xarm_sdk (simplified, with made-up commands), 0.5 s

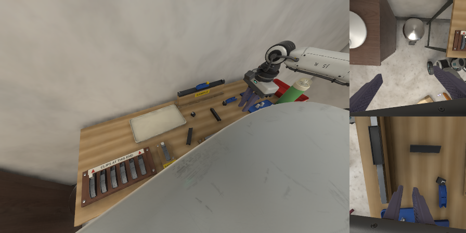R 260 -554 879, -1 0 -100, 92 -39 -1, 24. L 322 493 1125, 0 0 -100, 0 -100 0, 128. Base. Head -35 52. Camera 131 -43 1311, 50 -35 -79, -57 -82 0
right.set_servo_cartesian([260.0, -553.6, 879.0, -179.7, 0.0, 66.8])
right.set_gripper_position(158)
left.set_servo_cartesian([322.3, 493.5, 1125.4, 180.0, 0.0, 0.0])
left.set_gripper_position(850)
base.move(0.0, 0.0, 0.0)
head.move(-34.9, 52.1)

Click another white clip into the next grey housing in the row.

right.set_servo_cartesian([214.2, -666.9, 853.9, -179.8, 0.3, 49.5])
left.set_servo_cartesian([322.5, 493.4, 1125.1, 180.0, 0.0, 0.0])
base.move(-0.1, 0.0, 0.0)
